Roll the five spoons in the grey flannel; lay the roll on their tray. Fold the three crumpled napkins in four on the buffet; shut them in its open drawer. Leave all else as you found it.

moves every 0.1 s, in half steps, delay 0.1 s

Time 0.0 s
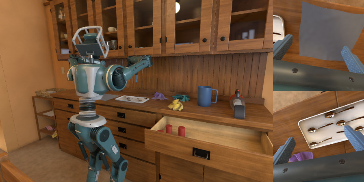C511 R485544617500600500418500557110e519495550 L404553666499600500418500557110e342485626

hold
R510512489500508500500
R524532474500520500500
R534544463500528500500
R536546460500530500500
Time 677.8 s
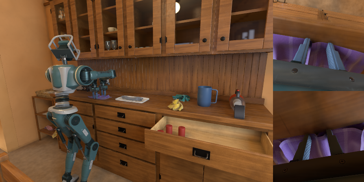C511 R394597697500600500584500445037e433525636 L376597669500600500416500555038e308548701

R501508498500500500494 L500506500500500500494
hold
hold
L500504500
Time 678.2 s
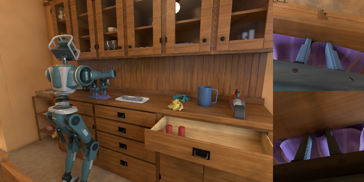C511 R394597697500600500584500445032e434525635 L376597669500600501416500555032e308548701

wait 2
R500506500498502499494 L500506500500500500494
hold
R502508501500500500494
R503508499 L498504499
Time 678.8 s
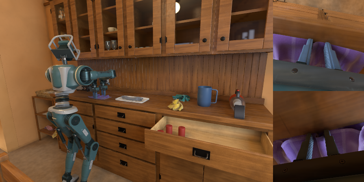C511 R394597697500600500583500445025e433525636 L376597669500600501416500555026e308548701

hold
L500506500
R503506499
hold
hold
R503508499
hold
L500504500
hold
L500506500
hold
hold
hold
hold
hold
hold
L500504500
hold
L500506500
R503506499
hold
R503508499
hold
hold
L500504500
hold
L500506500
hold
hold
hold
hold
hold
hold
L500504500
hold
L500506500
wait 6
L500504500
hold
L500506500
R503506499
R503506499498500499494 L500506500497500501494
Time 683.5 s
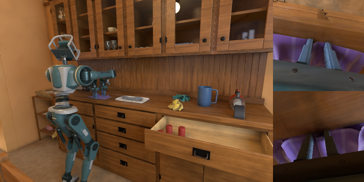C511 R394597697500600500584500445025e434525635 L376597669500600501416500555026e308548701

R503508499
hold
R501508498500500500500 L498504499500500500497
hold
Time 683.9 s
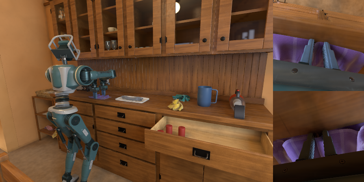C511 R394597697500600500584500445019e434525636 L376597669500600500416500555018e308548701

L500506500
R500508500500500500494 L500506500499500502494
hold
hold
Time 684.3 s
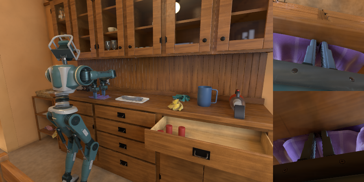C511 R394597697500600500584500445014e434525635 L376597669500600501416500555012e308548701

R503508499
R503508499498500499495 L498506499498500499496
hold
L498504499500500500497
hold
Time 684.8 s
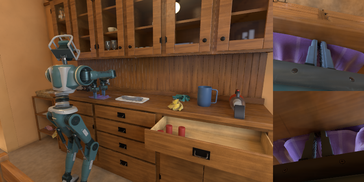C511 R394597697500600500584500445012e433525636 L376597669501600500416500555007e308548701

R501506498500500500496 L500506500
hold
L498506499499500502497
R502508501
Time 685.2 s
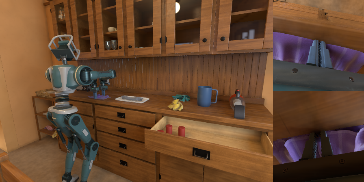C511 R394597697500600500584500445011e434525635 L376597669501600501416500555003e308548701

hold
L500506500497502501504
hold
hold
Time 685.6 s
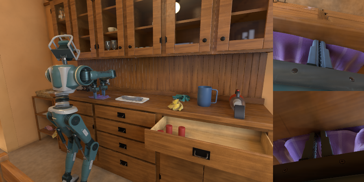C511 R394597697500600500584500445011e434525636 L376597669501600500417500555003e308548701

hold
hold
R503508499500500500490 L498506499500500500490
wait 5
R502506501 L500504500
hold
R500504500 L498502499
hold
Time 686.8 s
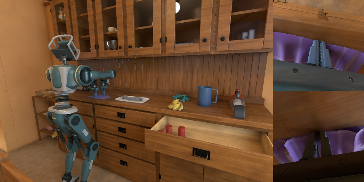C511 R394597697500600500584500445010e434525635 L376597669501600501417500555002e308548701

L500500500
R503502499
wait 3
R500498500 L500496500
R500492500 L500492500
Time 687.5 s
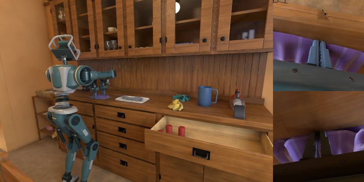C511 R395597697500600500584500445010e434525635 L376597669501600500417500555002e308548701

R500486500 L500486500
R500482500 L500484500
R500482500 L500484500
R499482502 L500484500
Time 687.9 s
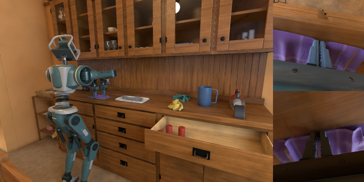C511 R395595697500600500584500445010e434524635 L376594669501600500417500555002e308547702

R499484502 L500484500
R500488500 L501488498
hold
L500498500
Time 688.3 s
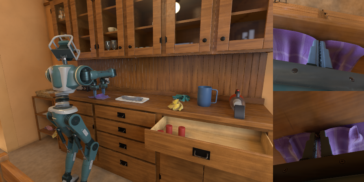C511 R394591697500600500584500445010e434522635 L376591669501600500417500555002e308545702

hold
hold
R500494500 L500496500
R500486500 L500488500
R500476500 L498478499
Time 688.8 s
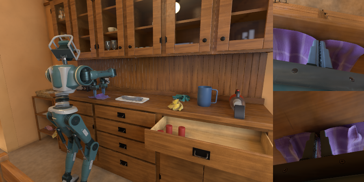C511 R395591697500600500584500445010e434522635 L376590669501600500417500555002e309545702

R500470500 L498470499
R500466500 L500466500
R500466500 L500466500e505466507
R500466500 L500466500e504452511
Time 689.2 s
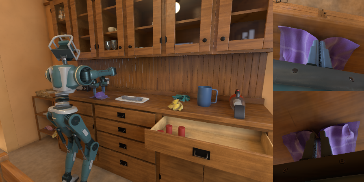C511 R395585697500600500584500445010e435518635 L375584669501600500417500555002e309542703

R500466500 L500466500e503462508
R500466500 L501466498e508474502
R501464503 L501466498e505470503
R502464501 L500464500e502456505
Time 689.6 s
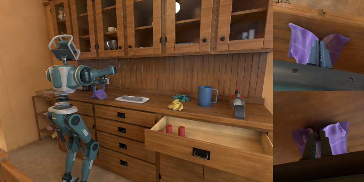C511 R395577697500600500584500445010e435515634 L376577669501600500417500555002e310534704

R500466500 L497464501e500462504
R500466500 L500466500e501474503
R500466500 L500466500e504476500
R499466502 L501466498e504466500
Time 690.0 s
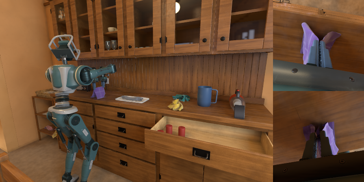C511 R395569697500600500584500445010e435511634 L375569669501600500417500555002e310527705

R500468500e496490503 L500468500e500458500
R500476500e497486501 L498476499e499470497
R502484501 L500484500
R500492500 L500492500
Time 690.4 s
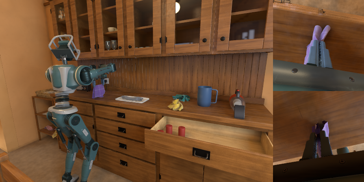C511 R395563697500600500584500445010e434508634 L375563669500600500417500555002e311519705

hold
R500500500
hold
hold
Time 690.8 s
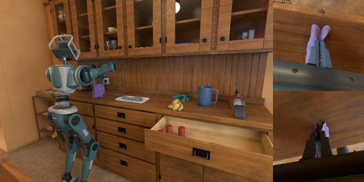C511 R395562697500600500584500445010e434507633 L375562669500600500417500555002e311519705

hold
hold
hold
hold
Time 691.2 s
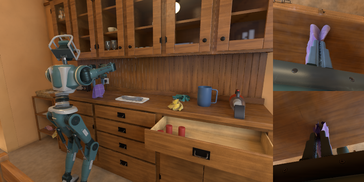C511 R395562697500600500584500445010e434507633 L375562669501600500417500555002e311519705

hold
hold
hold
hold
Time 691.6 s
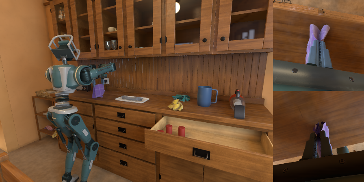C511 R395562697500600500584500445010e434507633 L375562669501600500417500555002e311519705

hold
hold
R498502499496500503500 L499496497496500503500
R497504496491500504500 L497492496493500505500
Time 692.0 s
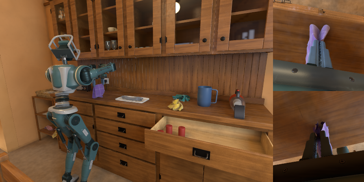C511 R395562697500600500584500445010e434507633 L375562669501600500417500555002e311519705

R496506494487500507500 L497488496487500509500
R494506490486500511500 L496484494483500512500e503488499
R494508490482500513500 L496482491482500513500e504472497
R492508489480500512500 L496482491482500513500e504478497
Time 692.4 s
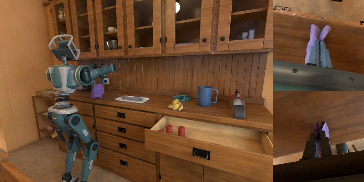C511 R394563696494599492584500445010e433509635 L375559668494599491417500555002e311518705

R492508489480500512500 L495484493480500512500
R494506490482500513500 L495482493481500511500e506488496
R493510487482500513500 L495484493483500512500e504482497
R490510484483500512500 L495486493482500513500e506486496
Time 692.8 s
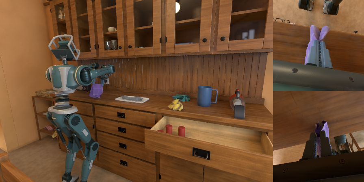C511 R392565694484596477584501445010e431513637 L374555666485596478417500555002e312515704

R490510484483500512500 L495488493482500513500e506488496
R490512484481500511500 L496488494482500513500e506490496
R489510486481500511500 L496486494483500512500e506492496
R488510485482500513500 L495486493481500511500
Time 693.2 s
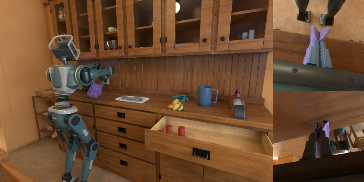C511 R390567690476591465583501445010e429517639 L373552665476591465417499555002e314512703

R488510483482500513500 L495488493480500512500
R488510483480500512500 L496488494482500513500
R488510480481500511500e490512506 L496490494482500513500
R486512479483500512500e494506504 L495492493483500512500
